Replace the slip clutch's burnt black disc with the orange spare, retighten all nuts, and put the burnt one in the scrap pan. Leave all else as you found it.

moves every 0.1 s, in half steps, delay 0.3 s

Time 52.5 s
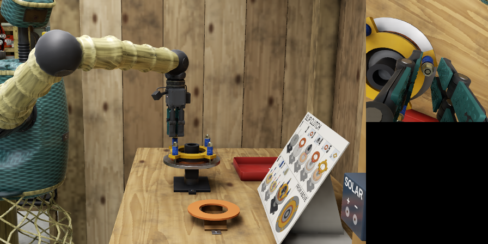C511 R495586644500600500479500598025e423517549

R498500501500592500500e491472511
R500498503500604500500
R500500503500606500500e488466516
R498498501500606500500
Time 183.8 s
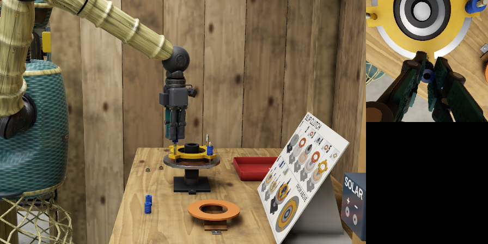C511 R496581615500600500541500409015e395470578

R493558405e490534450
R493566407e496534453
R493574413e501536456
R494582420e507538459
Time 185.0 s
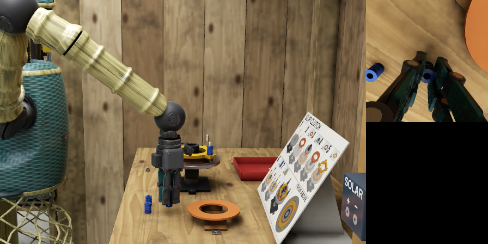C511 R492620570500600500541500409015e396491552

hold
hold
hold
R500498503
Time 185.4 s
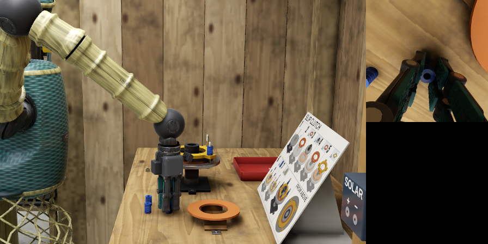C511 R492624570500600500541500409025e398492552

hold
hold
R500476500
R500448503
R505422509e468476506
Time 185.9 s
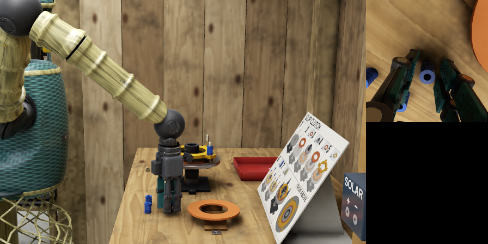C511 R492624570500600500541500409033e399492552

R510410518e470474511
R523402533e483468523
R534400550e500464537
R544408568e517466546
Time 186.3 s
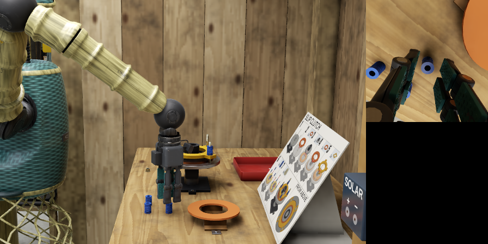C511 R492614570500600500541500409033e394489553

R553416579e531470553
R557430586e542474557
R562440592e550478560
R565454598e558484563
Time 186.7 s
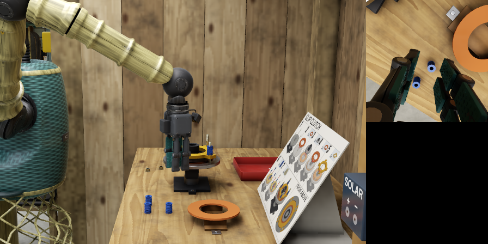C511 R499593580500600500541500409033e393482560

R566468599e562490565
R564494593e567500561
R557520583e566510554
R535544552e551516530
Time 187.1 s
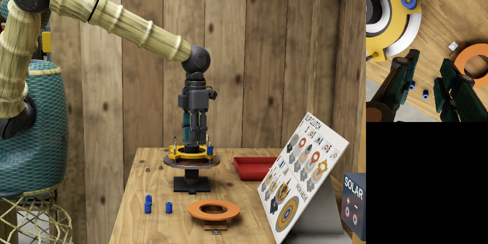C511 R512580600500600500541500409033e404477573

R513556521e532516509
R501554502e519516497
R499548498e513514494
R500528500
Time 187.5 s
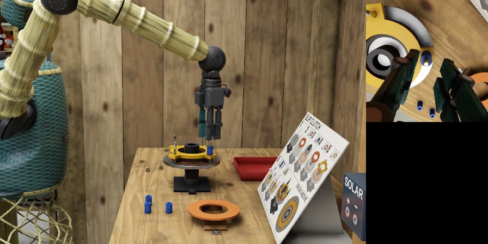C511 R524583617499600500541500409033e418478585

R500510500499500498467
hold
hold
hold
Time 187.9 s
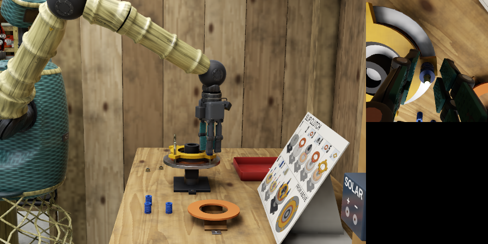C511 R524593617500600500541500409033e421481585

hold
hold
R500476500
R500452500
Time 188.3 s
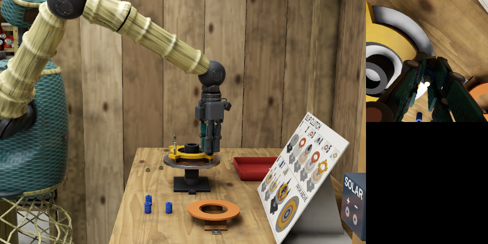C511 R524593617500600499541499409015e421481585

R498438501
R495440497
R477446477e460486479
R455458455
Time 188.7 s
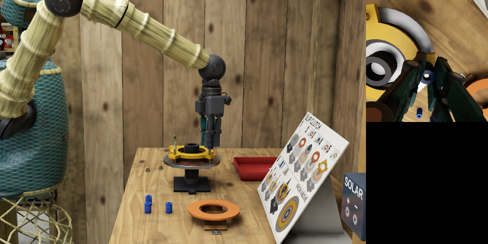C511 R524586617500600500541500409015e419479585

R435492435
R427526426
R428554427
R431568430e454516442
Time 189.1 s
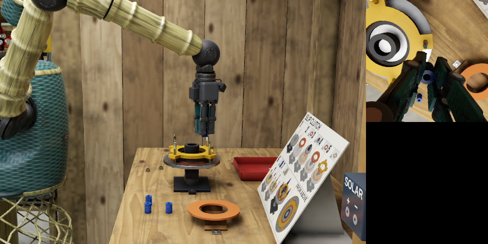C511 R517576610501600500541499409015e411476581

R436580439
R445592447
R457600458
R465604467500500500500e512532471
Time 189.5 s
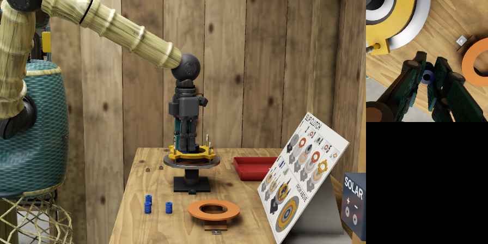C511 R502589595501600500541500409015e398477569

R476602479e524534476
R487590488e532530488
R493566495e531520496
R497540500e521512500
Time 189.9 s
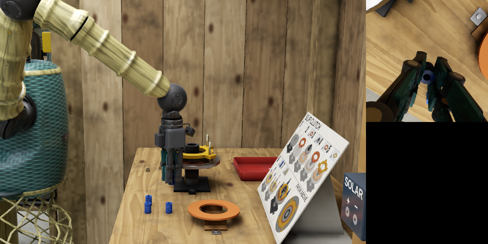C511 R493611586500600500541500409015e397483561

R498518501e511506501
R498506501500500500519
hold
hold
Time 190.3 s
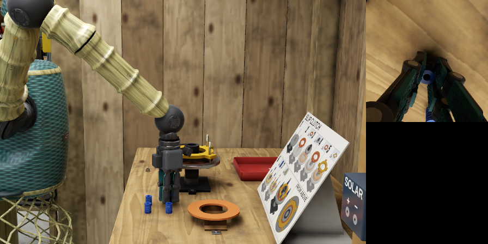C511 R492624585500600500541500409015e403487560

hold
hold
hold
R501476502
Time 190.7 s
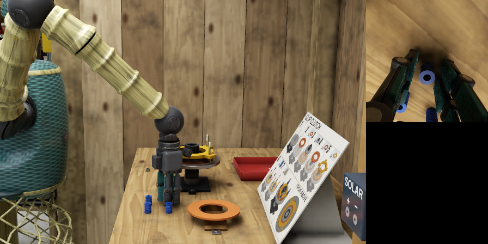C511 R491624585500600500541500409034e404488560

R501448502500500500505
R501424504
R501412507500502500500e459474504
R508396515500506500500e460470512
R515388524500510500500e467464523
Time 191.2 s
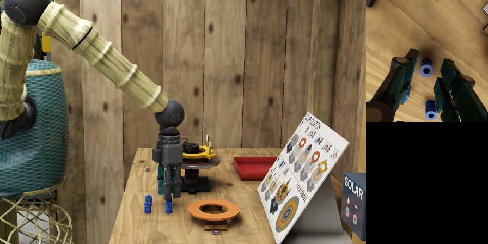C511 R492617585500600500541500409039e401486560

R523388541498514501500e483460539
R530398556498520501500
R541414571500526500500
R547434584501530502500
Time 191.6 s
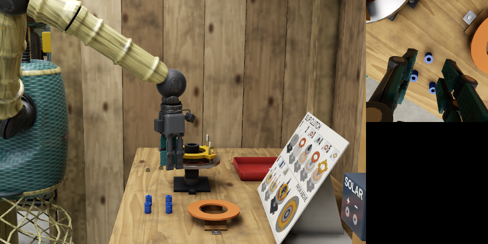C511 R494594589501600500536500407039e392479563

R553460594501534502500e553472584
R552490593500532500500e559484579
R537518566500522500500
R518534532500512500500
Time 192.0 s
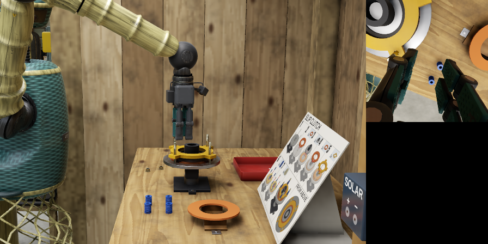C511 R503577604500600500516500401039e395470577

R505528509
hold
R500500500502500499500
hold
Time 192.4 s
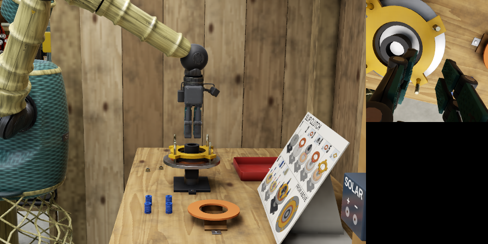C511 R509581616499600499502499400039e406468590

R500504500
R500520500
R500536500
R500544500
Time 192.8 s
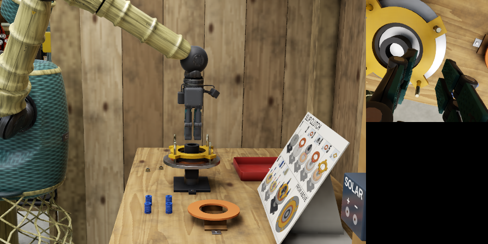C511 R510581616500600500502500400039e406468590

R500542500
R498536501
R498528501e512510495
R501524502
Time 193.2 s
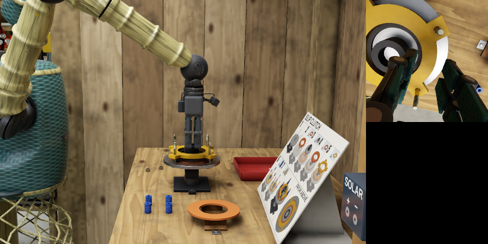C511 R510589616500600500502500400039e409470590

R501522502
R500514500
R498504501500500500462
hold
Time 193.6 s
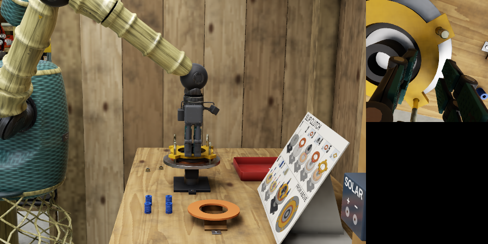C511 R510596616500600500502500400039e412472589

R500498503
hold
hold
hold
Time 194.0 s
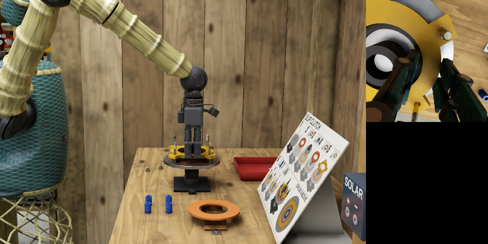C511 R510597617500600500502500400030e413473589

R500482500
R500464500
R498448501
R500444500
R500446500
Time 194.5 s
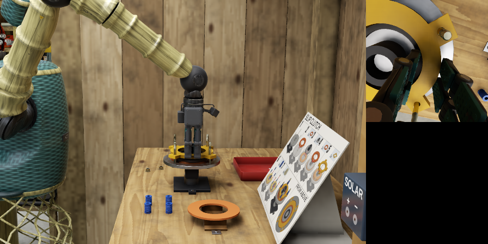C511 R510596616500600500502500400030e413472590

R501450502e478494487
R504452510e485494492
R510454523e494494505
R526462551e517498525
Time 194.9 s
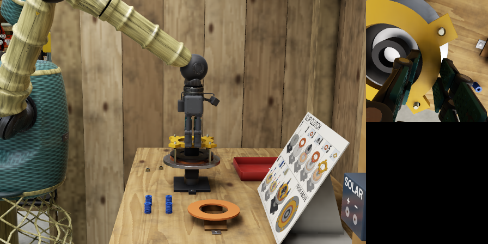C511 R510587616500600499502499400030e409469591

R540476579e537502542
R547490592e549506553
R548498597e553512554
R546500595
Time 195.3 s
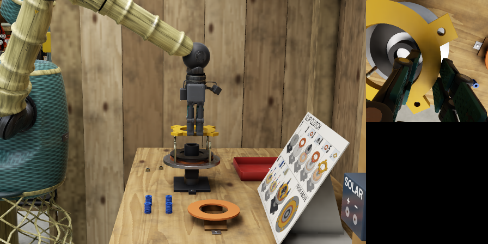C511 R512578622500600499502499400030e408468594

R548504594
R548508594
R547512592
R547512592e553530552
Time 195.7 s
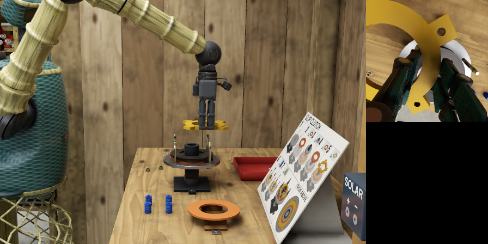C511 R523578641499600498502498400030e420470607

R548516591e553534552
R547520589e553536554
R545524591e552540556
R545528591
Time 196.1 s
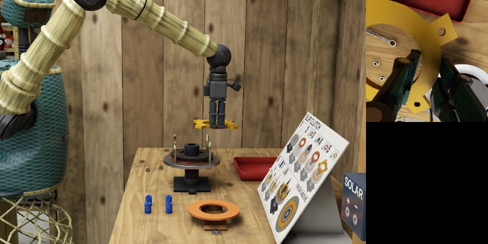C511 R533581662499600498502498400030e432474622

R544532586
R544538584
R543544582
R539552578
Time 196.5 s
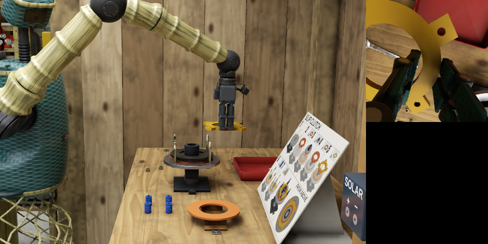C511 R543588681499600498502499400030e443483636

R537558572
R534568563e544568538
R529576554
R520582535
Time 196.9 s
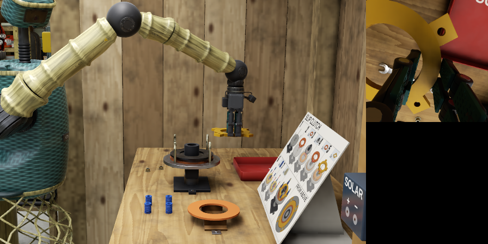C511 R553598699499600498502498400030e453495650

R511578522
R504560510
R501536502
R500514497
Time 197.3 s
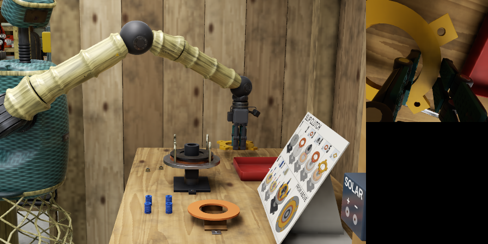C511 R559615710499600498502498400030e462510659

R499508496500500500514
hold
hold
hold
